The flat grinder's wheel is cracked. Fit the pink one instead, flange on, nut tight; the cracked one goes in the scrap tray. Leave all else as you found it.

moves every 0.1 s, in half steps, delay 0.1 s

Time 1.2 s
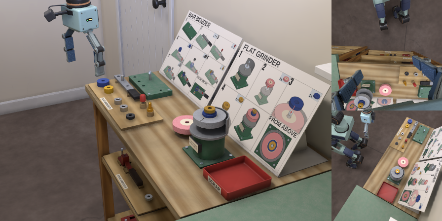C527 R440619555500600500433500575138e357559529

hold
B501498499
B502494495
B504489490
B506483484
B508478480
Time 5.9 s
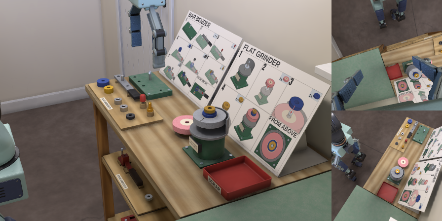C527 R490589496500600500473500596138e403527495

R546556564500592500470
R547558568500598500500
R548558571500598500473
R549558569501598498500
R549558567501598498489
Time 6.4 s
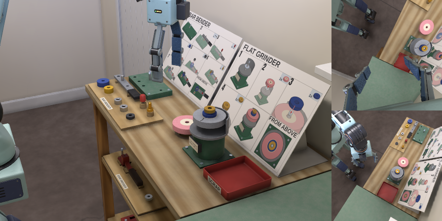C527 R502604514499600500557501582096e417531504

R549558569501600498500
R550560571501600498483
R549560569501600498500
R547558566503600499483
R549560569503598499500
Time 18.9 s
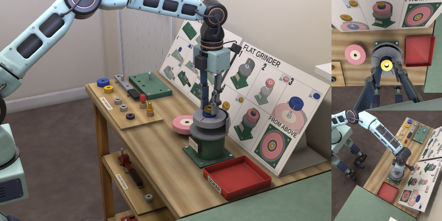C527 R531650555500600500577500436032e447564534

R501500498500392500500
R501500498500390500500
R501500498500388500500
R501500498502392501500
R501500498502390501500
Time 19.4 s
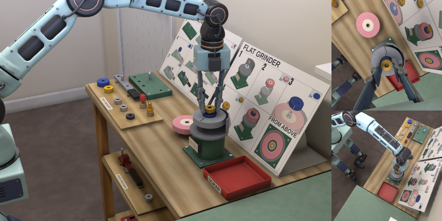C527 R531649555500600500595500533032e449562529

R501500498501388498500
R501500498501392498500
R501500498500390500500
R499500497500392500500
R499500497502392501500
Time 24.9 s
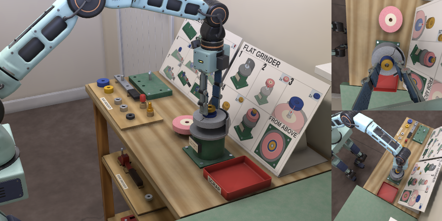C527 R531649555500600500583500556044e450562528

R500500500500610500500
R500500500500608500500
R500500500500608500500
R500500500499610502500
R500500500499608502500
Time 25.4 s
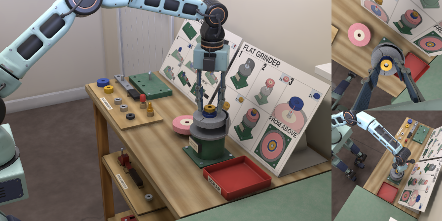C527 R531649555500600500590500455044e448563533

R500502500500606500500
R500500500500594500500
R500500500500574500500
R500500500500542500500
R500500500500514500500
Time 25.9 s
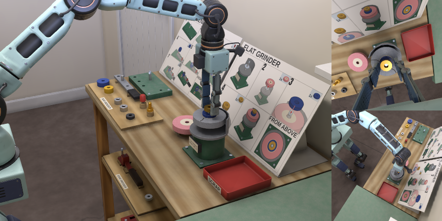C527 R531649555500600501535501406044e446565537

R500500500
hold
R500500500500500500478
R500500500
hold
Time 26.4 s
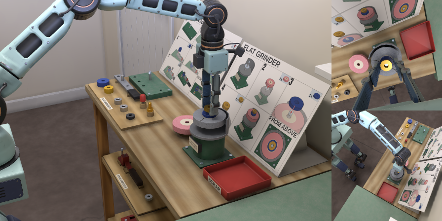C527 R531649555500600501534501406035e446565537

hold
hold
hold
R501500498498494499500
R501500498498470499500
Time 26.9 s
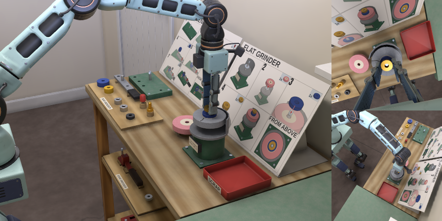C527 R531649556500600501536501407032e446565537

R501500498498440499500
R501500498500414500500
R501500498500398500500
R501500498500394500500
R501500498500390500500
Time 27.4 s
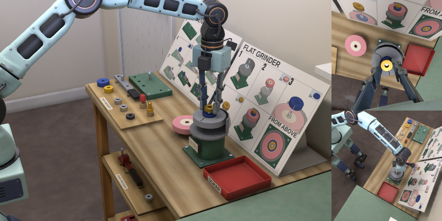C527 R531649556500600500592501461031e448563533

R501500498501390498500
R501500498501392498500
R501500498501390498500
R501500498500390500500
R501500498500390500500
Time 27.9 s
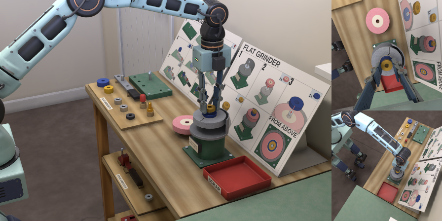C527 R531649556500600500580500560031e450562527

R501500498501390498500
R501500498501390498500
R501500498501390498500
R501500498500392500500
R501500498500390500500
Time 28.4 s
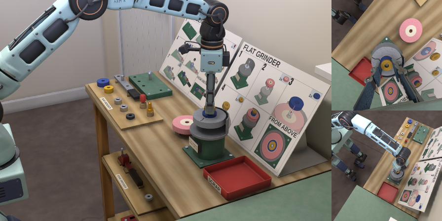C527 R531649556500600500489500599031e452561522

R501500498501390498500
R501500498501390498500
R501500498500390500500
R501500498500392500500
R501500498500392500500
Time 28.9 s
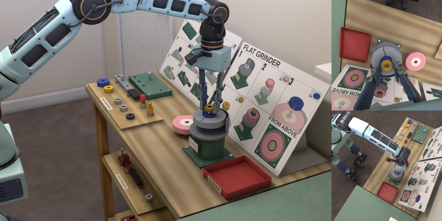C527 R531649556500600500409500540031e454561516

R501500498500390500500
R501500498501390498500
R501500498501392498500
R501500498501390498500
R501500498501390498500
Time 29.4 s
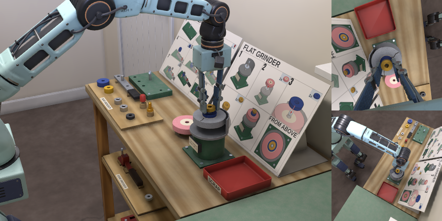C527 R531649556500600500419500441031e457562511

R501500498501390498500
R501500498501392498500
R501500498501390498500
R501500498503394499500
R501500498503406499500
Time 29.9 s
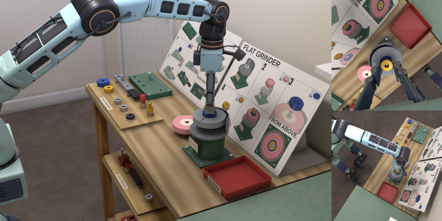C527 R531649556500600500510500400031e460564507

R501500498500426500500
R501500498500456500500
hold
hold
hold
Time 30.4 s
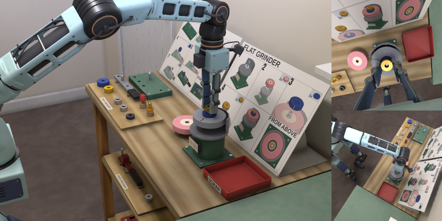C527 R531649556500600500544500410031e461565505

R499500497500502500512
hold
hold
hold
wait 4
R499500502500516500500
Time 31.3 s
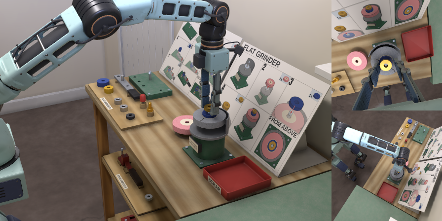C527 R531649555500600500544500410043e460565505

R499500502500546500500
R499500502500574500500
R500500500502594501500
R500500500502604501500
R500498500499610502500
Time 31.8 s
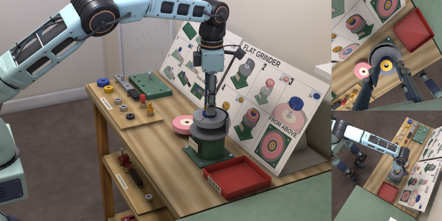C527 R531649555500600501484501401043e458563508

R499500502499610502500
R500500500500608500500
R500500500500610500500
R500500500499610502500
R502500501499610502500
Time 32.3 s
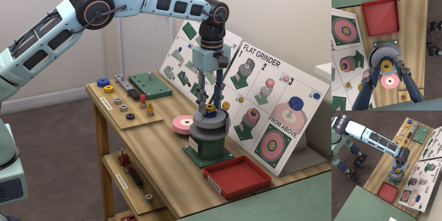C527 R531649555500600501407500464043e456561513

R500500500500610500500
R500500500500608500500
R500500500499608502500
R500500500499610502500
R500500500500608500500
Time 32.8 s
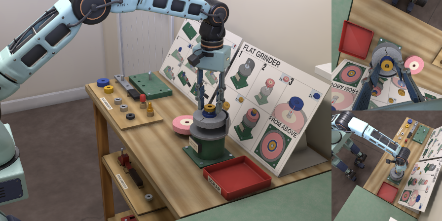C527 R531649555500600500423500563044e453561519

R500500500500608500500
R500500500499608502500
R500500500499608502500
R500500500500610500500
R500500500500608500500
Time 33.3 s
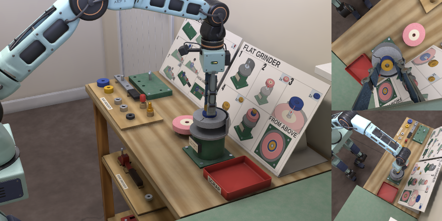C527 R531649555500600500515500599043e451561524

R500500500500608500500
R500500500499610502500
R500500500499610502500
R500500500500608500500
R500500500500610500500
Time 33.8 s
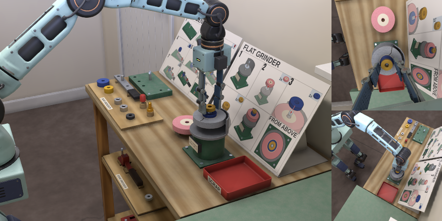C527 R531649555500600500593500537043e449562529

R500500500500608500500
R501500498499610502500
R500500500499610502500
R500500500498608499500
R500502500498600499500
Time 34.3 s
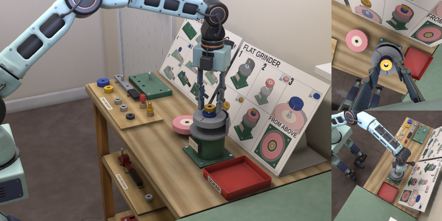C527 R531649555500600500579500438043e447564535

R500500500500584500500
R500500500500558500500
R500500500500526500500
R500500500
hold
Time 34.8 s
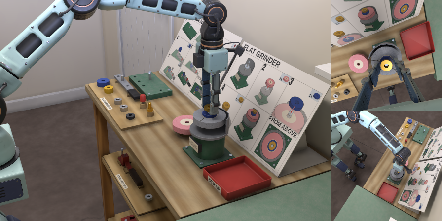C527 R531649555500600500534500406044e446565537

R500500500500500500478
hold
hold
hold
hold
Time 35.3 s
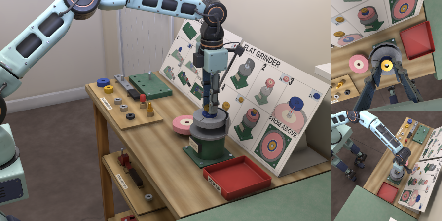C527 R531649556500600500534500406032e446565537

hold
R501500498500494500500
R501500498500468500500
R501500498500440500500
R501500498500414500500
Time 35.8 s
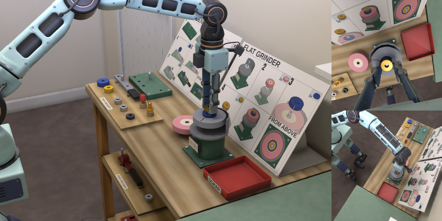C527 R531649556500600500549500413032e446564536

R501500498500398500500
R501500498500392500500
R501500498500388500500
R501500498500390500500
R501500498501392498500
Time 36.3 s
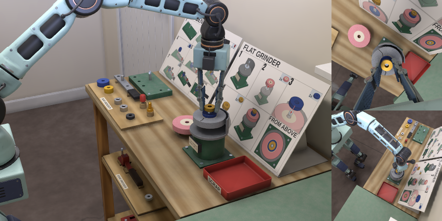C527 R531649556500600500600500492032e449562530

R501500498501390498500
R501500498500390500500
R501500498500390500500
R501500498501392498500
R501500498500390500500
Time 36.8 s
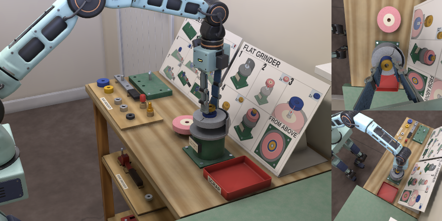C527 R531649556500600500557500582032e450561525

R501500498500390500500
R501500498500390500500
R501500498500392500500
R501500498500392500500
R501500498501390498500
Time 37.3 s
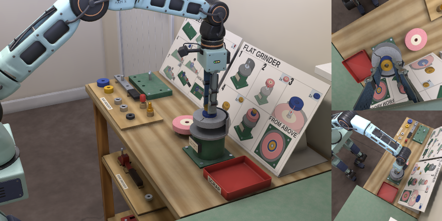C527 R531649556500600500458500591032e453561520

R501500498501390498500
R501500498500390500500
R501500498500390500500
R501500498500392500500
R501500498500392500500
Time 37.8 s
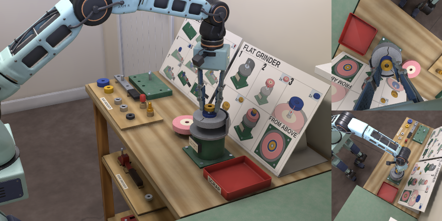C527 R531649556500600500400500509032e455561514

R501500498501390498500
R499498497501390498500
R499498497501392498500
R501496498500392500500
R501496498500390500500
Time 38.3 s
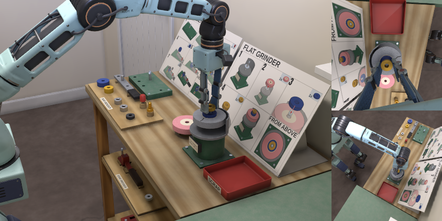C527 R531649555500600500441500419032e458563509

R499494497501390498500
R499494497501394498500
R499492497500406500500
R501492498500426500500
R500498500500458500500
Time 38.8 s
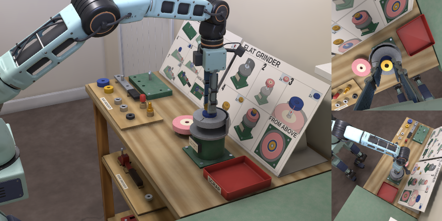C527 R531648555500600500533500405032e460564505

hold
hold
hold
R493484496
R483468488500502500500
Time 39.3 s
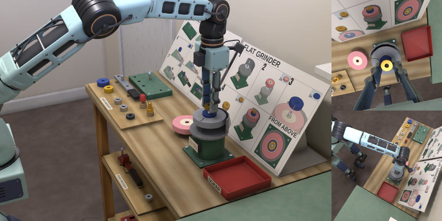C527 R531647555500600500544500410032e460564505

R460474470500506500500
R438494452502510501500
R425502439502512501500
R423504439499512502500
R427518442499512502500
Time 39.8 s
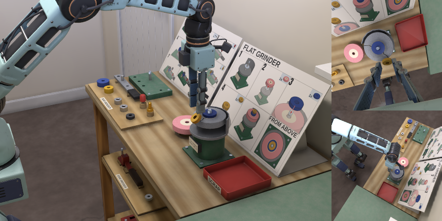C527 R516644543501600501536500407029e446547493

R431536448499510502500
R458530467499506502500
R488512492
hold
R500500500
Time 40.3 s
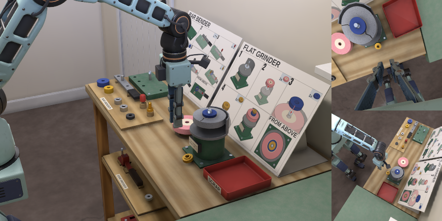C527 R505650535501600501531500405022e439542489

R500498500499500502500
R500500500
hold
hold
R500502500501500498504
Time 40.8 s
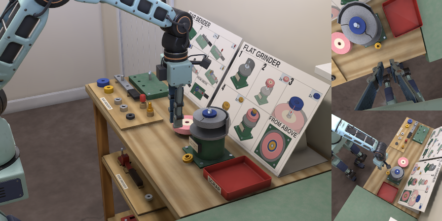C527 R505649535500600500531500405022e440542489

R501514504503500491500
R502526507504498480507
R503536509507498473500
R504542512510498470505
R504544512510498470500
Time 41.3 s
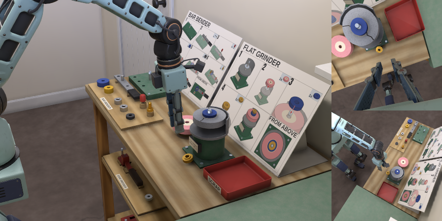C527 R506656536515599505532500405032e435539490

R504544514511498468504
R504544514511498468500
R503544511510498470505
R499540510507498479500
R497526509504498487500
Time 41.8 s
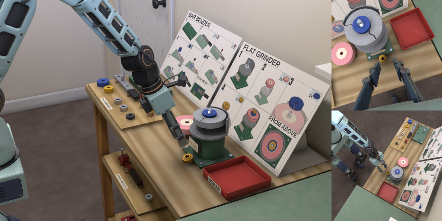C527 R507668540542590515534500406045e430537504

R498518506504500489500
R496518505505500491500
R501516504504500489500e475522593
R505520504505500485504e473538613
R505530510508498477500e477562632
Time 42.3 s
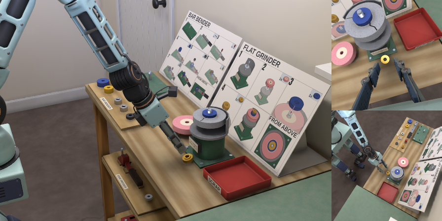C527 R506674541550584520535501406045e423542530

R508534509508498471506e487578626
R511530506505500472500
R508522503504500480500
R502512501
hold
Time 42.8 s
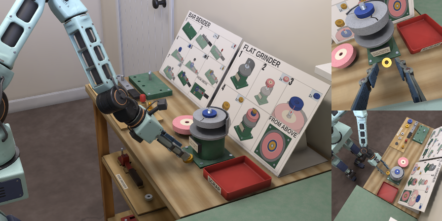C527 R508681543566571526536500407052e422558551

hold
hold
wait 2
R497502501
hold
hold
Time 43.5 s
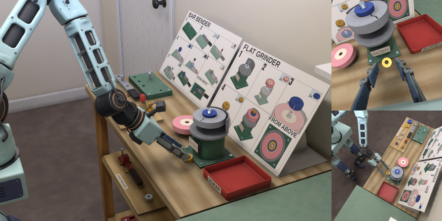C527 R507682544566571526536500407052e422558552

hold
R506510502504498489500
R513520506509494478500
R515524507510492476500
R515522505509494478500
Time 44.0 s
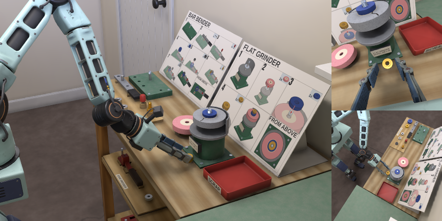C527 R509685545573561532540500408052e425570559

R513518504507496485500
R509516503503498492500
hold
R501502503
hold
